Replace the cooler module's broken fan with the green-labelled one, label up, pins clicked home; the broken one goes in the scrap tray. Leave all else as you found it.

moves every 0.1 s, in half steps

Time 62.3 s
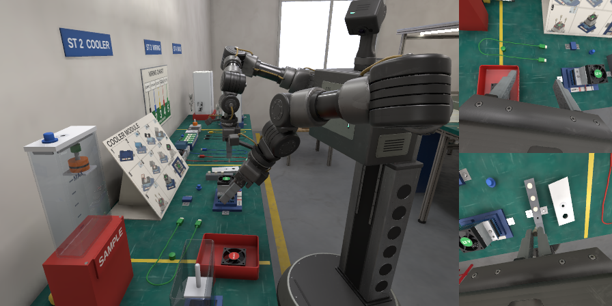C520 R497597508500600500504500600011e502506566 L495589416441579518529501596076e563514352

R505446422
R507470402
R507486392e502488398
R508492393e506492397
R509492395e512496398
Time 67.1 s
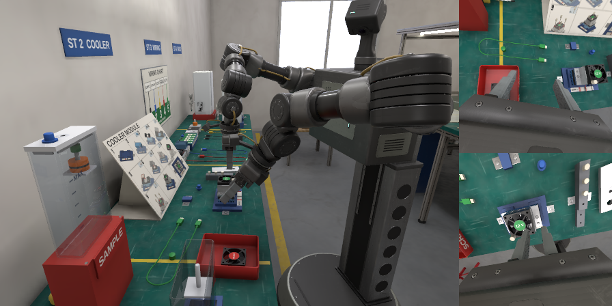C520 R497596479500600500504500600025e503505533 L495589416441579518529500596076e563514352

R475512610e487502603
R477514607
R479522605
R480538600
R480552593
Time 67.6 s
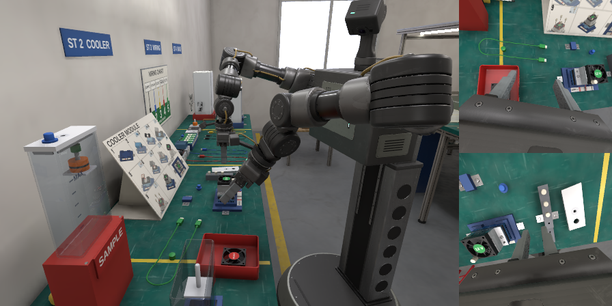C520 R492601503500600500504500600025e501508558 L495589416441579518529500596076e563514351

R486568565
R492574534
R498566511e490542499
R499548503e494524494
R500526500e497514495
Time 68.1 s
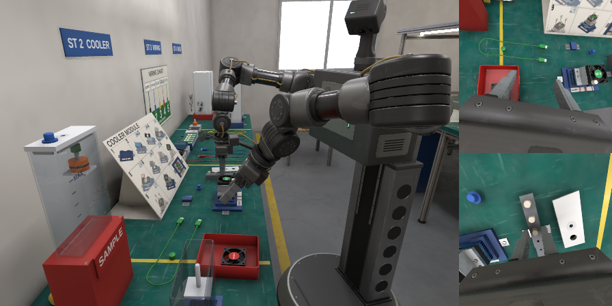C520 R489617512500600500504500600025e499518564 L495589416441579518529500596076e563514352

hold
hold
R500498500500500500476
hold
hold
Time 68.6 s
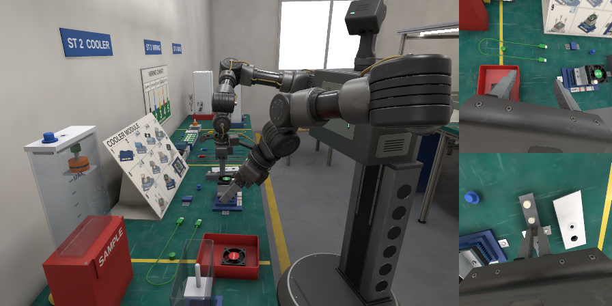C520 R489618512500600500504500600011e499519564 L495589416441579518529500596076e563514352

hold
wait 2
R500488500
R500474500
R500462500
R502454499
